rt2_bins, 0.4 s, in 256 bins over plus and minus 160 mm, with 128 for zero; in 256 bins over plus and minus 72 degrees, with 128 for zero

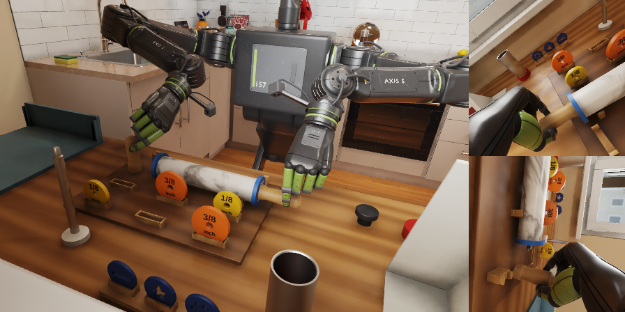R 526 -199 81, 45 -62 -64, 82 58 1, 12, tips 16 28 124, 16 66 125, 6 43 67, -10 40 59, -21 40 53. L 530 158 48, 1 -9 -100, -100 1 -1, 11, tips 15 -30 124, 15 -67 125, 7 -45 63, -10 -43 56, -22 -42 51. Camera 1047 240 378, -84 -32 -44, -38 93 4

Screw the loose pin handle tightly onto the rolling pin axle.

0 128 126 145 140 132 124 255 128 128 128 128 128 128 128 129 126 128 128 128 128 129 127 128 128 128 128 128 128 255 129 128 128 128 128 128 128 128 128 128 128 128 128 128 128
